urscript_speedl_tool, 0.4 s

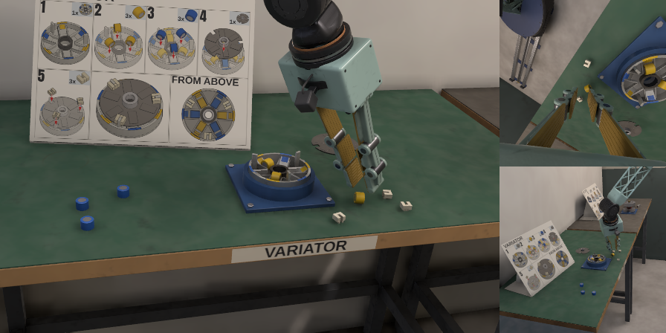R 222 465 873, 41 90 15, -68 19 71, 29. Camera 529, 4 47 88, 100 -7 0

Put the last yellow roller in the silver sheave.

speedl(in_tool([0.014, -0.014, 0.019, -0.67, 0.10, -1.14]), a=5)
rq_move(209)
